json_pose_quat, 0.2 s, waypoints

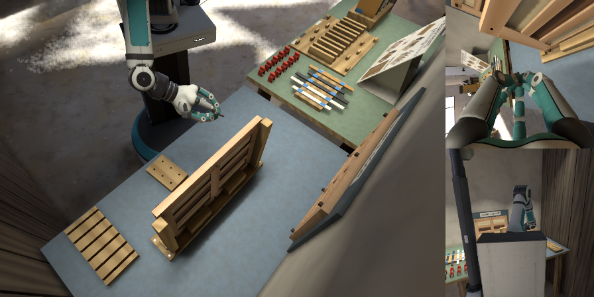R 584 6 263, 37 75 -55, -69 -18 -70, 7, tips 0 -12 146, 11 -3 147, 7 9 148, -7 9 147, -11 -4 148. Base. Camera 1084 -243 934, -46 27 -85, 44 90 5
{"arm": {"position": [0.584, 0.006, 0.263], "rotation": [0.473, -0.768, 0.432, 0.025], "gripper": 0.007, "thumb": [0.000, -0.012, 0.146], "index": [0.011, -0.003, 0.147], "middle": [0.007, 0.009, 0.148], "ring": [-0.007, 0.009, 0.147], "little": [-0.011, -0.004, 0.148]}, "base": [0.000, 0.000, 0.000]}

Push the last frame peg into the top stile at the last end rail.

{"arm": {"position": [0.590, 0.035, 0.277], "rotation": [0.533, -0.733, 0.413, -0.086], "gripper": 0.000, "thumb": [0.000, -0.002, 0.141], "index": [-0.006, 0.002, 0.137], "middle": [-0.005, -0.006, 0.137], "ring": [0.004, -0.004, 0.137], "little": [0.008, 0.003, 0.136]}}
